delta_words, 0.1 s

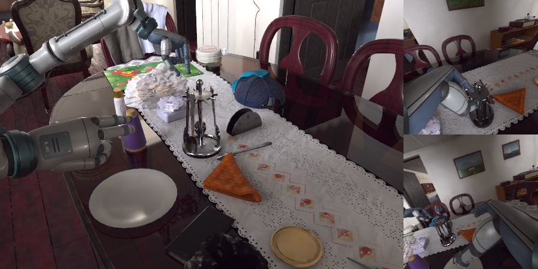R -189 296 500, 10 49 87, 98 -20 0, 93, tips 15 -10 122, 24 103 119, 6 105 123, -9 32 79, -18 33 70. L -64 340 893, 23 86 -45, -90 2 -43, 3, tips 15 -32 122, 16 -63 122, 6 -36 87, -9 -32 78, -19 -32 70. Camera 593, -2 52 85, 100 3 0

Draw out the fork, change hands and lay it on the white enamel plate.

R right 0t500500500i500500500m499500500r500500500l500500500 L right 2 down 17 near 9 tipaway 0 open 1t500501500i500500500m500500500r500500499l501499500
